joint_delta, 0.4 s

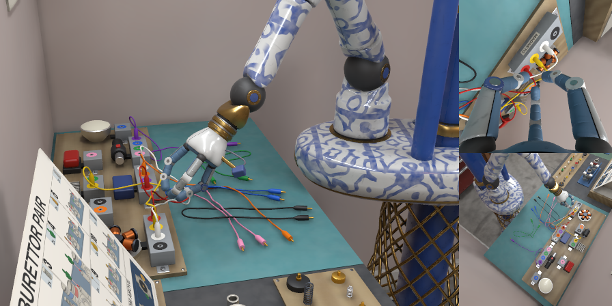R joints -51 31 -9 118 24 -12 -12, 505 363 931, 59 35 -73, 62 37 69, 24, tips 0 -20 146, 18 10 147, -17 10 147. Torso joints 538. Base. Camera 351 1390 1476, 4 -91 -41, -100 -4 1

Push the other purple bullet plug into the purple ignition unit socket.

R424393317535458746439501t500500500i500500500m500500500 B500500500
